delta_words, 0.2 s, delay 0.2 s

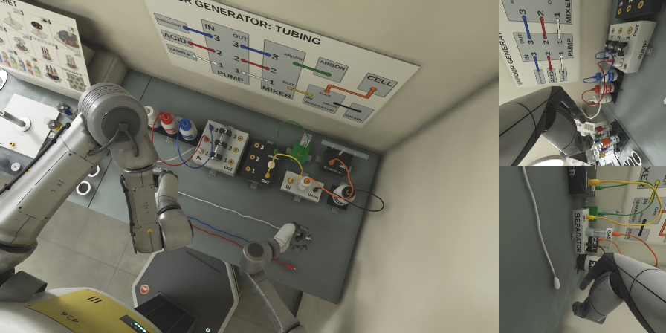R 196 1156 9, 77 57 -27, 33 0 94, 13, tips 15 30 134, 17 72 136, 7 47 80, -11 43 71. L -299 951 181, -77 57 27, -33 0 -94, 14, tips 15 -29 134, 16 -72 136, 7 -47 80, -11 -44 72. Base. Camera 1231, 0 97 23, 100 0 0

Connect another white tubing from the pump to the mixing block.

R right 2 down 1 near 1 tipaway 0 close 1t500499500i500500500m500500500r500500500 L right 2 near 1 tipaway 0t500500500i499500500m500500499r500500500 B500499500
